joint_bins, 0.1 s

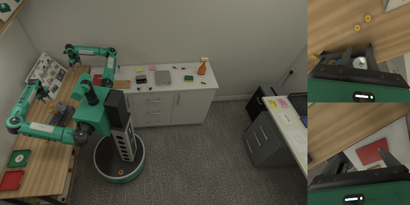R joints 115 79 -90 111 -77 111 -141, 457 -463 214, 1 0 -100, -8 -100 0, 110. L joints 112 11 -97 89 111 -88 56, 548 -50 181, 1 0 -100, -34 -94 0, 40. Torso joints 518. Base. Camera -552 720 1406, 13 -60 -79, -98 -20 0

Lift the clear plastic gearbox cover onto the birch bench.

128 128 128 128 128 128 128 255 132 136 127 144 130 131 146 93 128 128 128 128
